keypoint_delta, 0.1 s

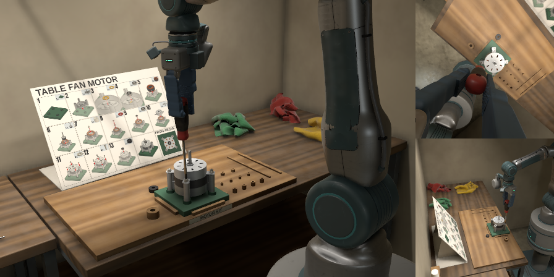R -57 312 1034, 1 100 0, 47 0 88, 31. Base. Camera 579, -1 35 94, 100 2 0

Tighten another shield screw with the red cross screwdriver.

R499505500506501509499500494 B500500500
